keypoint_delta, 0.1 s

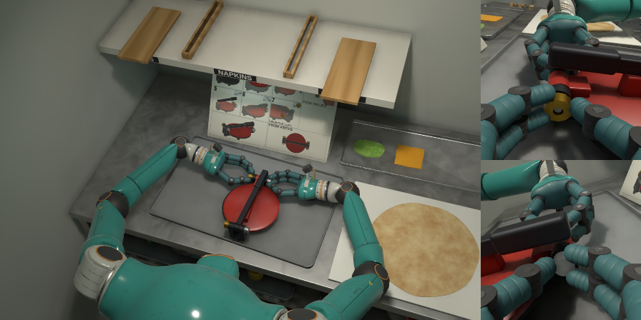R 0 1330 963, -93 15 33, 36 23 91, 6, tips 0 -12 145, 12 11 146, -12 12 146. L -75 1328 992, 90 23 -36, -35 -6 -93, 13, tips 0 15 145, 12 -13 145, -12 -16 146. Base. Camera 1374, -6 78 62, 100 7 0

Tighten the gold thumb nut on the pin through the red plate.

R499500501503501505498498493t500516493i500489496m500486494 L499501501505503512496502489t500493497i500505498m500506498
